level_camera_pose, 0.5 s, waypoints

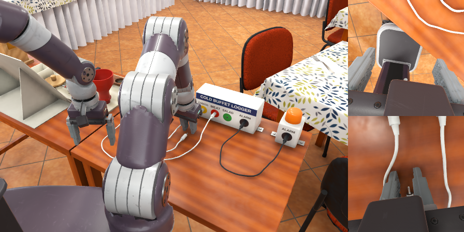R 44 655 819, 13 97 21, 85 -1 -53, 24. L -243 550 641, 0 100 0, 100 0 -4, 94. Base. Camera 674, -1 59 81, 100 2 0
R511664455513597521585499447024 L439637410500600500600500496094 B500500500

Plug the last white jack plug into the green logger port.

R509664451513597521585500447024
